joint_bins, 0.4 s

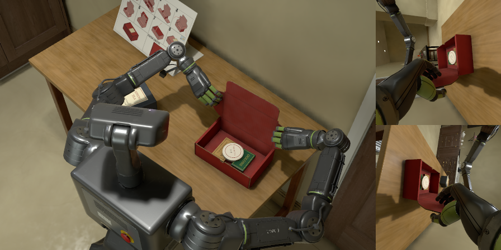R joints 60 36 -44 65 110 -86 -132, 579 -174 171, 50 50 -71, -71 71 0, 37, tips 16 20 124, 21 73 125, 4 72 125, -12 73 122, -27 74 109. L joints 60 33 -45 66 108 -84 -129, 581 138 171, 49 -50 -71, 71 70 0, 38, tips 15 -19 124, 21 -72 125, 4 -73 125, -12 -73 122, -27 -74 109. Torso joints 435. Base. Camera -356 -499 1497, 47 38 -80, 62 -79 -1

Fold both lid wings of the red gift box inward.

123 132 129 141 127 134 136 70 128 129 128 128 124 128 128 123 128 128 123 128 128 123 128 124 131 129 140 127 133 135 69 128 125 128 128 133 128 128 132 128 128 132 128 128 133 128 128 128 128 128
